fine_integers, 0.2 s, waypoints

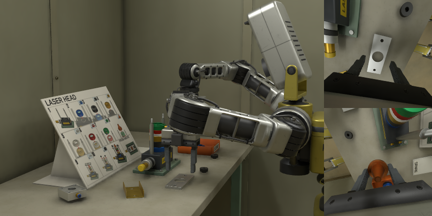R 412 -108 119, 0 0 -100, 100 -2 0, 55. L 366 148 49, 0 0 -100, -100 1 0, 69. Base. Camera -50 1498 441, 33 -93 -14, -94 -33 0
41212,-10809,11933,22453,21968,-50,5536,36582,14838,4882,-22066,22358,-59,6926,0,0,0

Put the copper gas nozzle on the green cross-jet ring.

40235,-6653,14023,22456,21984,-6,4535,36640,14816,4864,-21978,22420,-21,6926,0,4,5
